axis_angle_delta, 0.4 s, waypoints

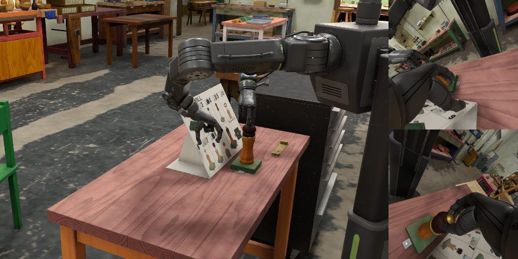R 397 107 185, 0 0 -100, -80 60 0, 19, tips 13 23 105, 21 55 106, 6 54 105, -8 34 55, -18 33 50. L 384 301 151, -10 -8 -99, 38 92 -11, 50, tips 12 -8 105, 20 -70 105, 5 -71 105, -8 -34 56, -18 -33 51. Base. Camera -707 1139 690, 77 -54 -34, -57 -82 4

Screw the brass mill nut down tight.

right position: -0.1 -0.1 0.0; rotation: -0.04 0.06 1.00 1.0; gripper: 0.3; thumb: 0.1 1.4 -0.5; index: -0.2 -0.7 -0.3; middle: 0.0 -0.5 -0.3; ring: 0.0 0.0 -0.3; little: 0.1 0.0 -0.3
left position: 0.0 -0.2 0.1; rotation: 0.98 -0.04 -0.21 0.1; gripper: 5.0; thumb: 0.0 0.0 0.0; index: 0.0 0.1 0.0; middle: 0.0 0.0 0.0; ring: 0.0 0.0 0.0; little: 0.0 0.0 0.0
base: 0.0 0.0 0.0
